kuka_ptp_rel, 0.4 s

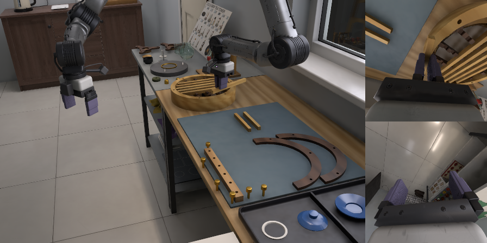R joints 45 14 -59 71 44 -89 45, 558 -85 198, 0 0 -100, 0 100 0, 94. L joints 15 33 -115 124 1 -88 -86, -2 110 111, 0 0 -100, -29 -96 0, 11. Torso joints 549. Base. Camera 1213 772 669, -72 -51 -46, -56 83 -4

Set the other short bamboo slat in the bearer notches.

L: PTP_REL {A1 3.87, A2 -13.25, A3 -0.54, A4 -6.16, A5 8.51, A6 -3.82, A7 -12.54}
L: GRIP(0.0)
